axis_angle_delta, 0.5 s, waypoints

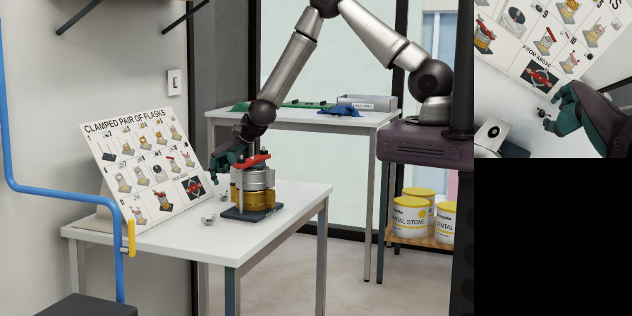R 594 167 58, 0 0 -100, 99 11 0, 23, tips 15 20 124, 15 73 125, 6 44 74, -10 40 66, -21 39 60. Camera -390 1562 482, 55 -81 -20, -83 -56 0

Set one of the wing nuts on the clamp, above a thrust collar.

position: -0.1 0.1 -4.5; rotation: -0.62 -0.32 0.72 0.4; gripper: 2.3; thumb: 0.0 0.1 0.0; index: 0.0 -0.1 0.0; middle: 0.0 0.0 -0.1; ring: 0.0 0.0 0.0; little: 0.0 0.0 0.0
